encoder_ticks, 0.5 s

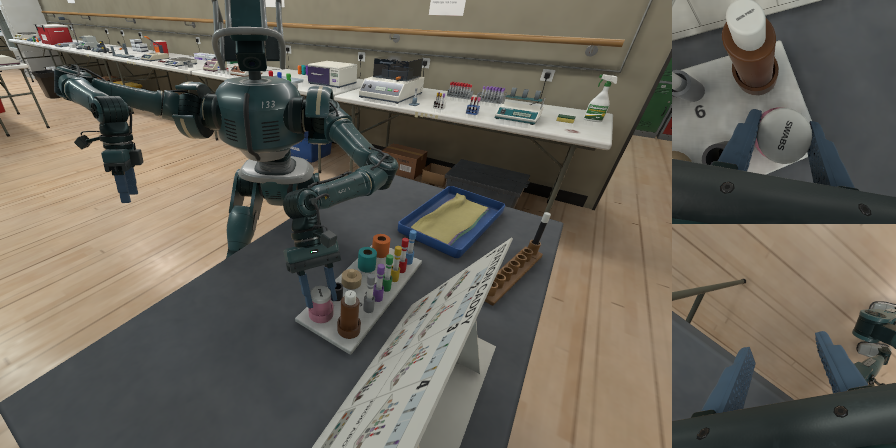R joints 127 57 -117 117 -79 80 -54, 428 -243 913, 18 0 -98, -92 -35 -17, 60. L joints 71 38 -70 80 45 -83 67, 634 289 800, 45 25 -86, 47 -88 -1, 44. Torso joints 255. Base. Camera 1152 364 1333, -84 -7 -55, -9 100 1
3494,2693,715,3381,1151,2955,1428,60,2859,2485,1254,2960,2564,1100,2807,44,255,0,0,2048

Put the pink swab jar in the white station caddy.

3493,2693,715,3381,1151,2955,1428,60,2853,2484,1253,2957,2560,1108,2808,41,255,0,0,2048
